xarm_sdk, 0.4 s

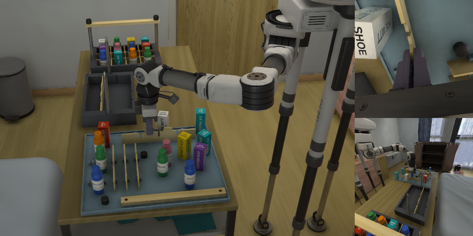R 697 94 56, 0 0 -100, -1 100 0, 3. Base. Camera 747 1297 959, -10 -81 -58, -99 12 0
arm.set_servo_cartesian([696.6, 94.4, 55.6, 179.8, 0.2, -179.5])
arm.set_gripper_position(23)
base.move(0.0, 0.0, 0.0)

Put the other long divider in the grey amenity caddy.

arm.set_servo_cartesian([700.5, 89.6, 111.5, 179.8, -0.1, -183.2])
arm.set_gripper_position(0)
base.move(-0.2, 0.1, 0.0)
